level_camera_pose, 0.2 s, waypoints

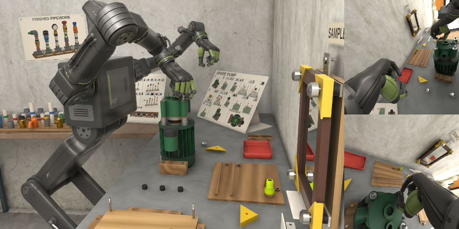R 28 227 1064, 0 100 1, 74 1 -67, 2, tips 17 34 106, 20 58 108, 7 45 62, -10 43 56, -22 42 51. L 144 150 1369, -9 97 -24, -57 15 81, 8, tips 18 -30 106, 18 -64 108, 6 -43 74, -10 -40 66, -22 -39 60. Base. Camera 487, -1 25 97, 100 5 0
R507557516500600501574501433002t500500500i500500500m500500500r500500500l500500500 L536537592491597476443515581008t500500500i500500500m500500500r500500500l500500500 B500500500

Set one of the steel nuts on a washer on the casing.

R507557516500600500535500407000t501506498i501492496 L536537592491597476443515581009
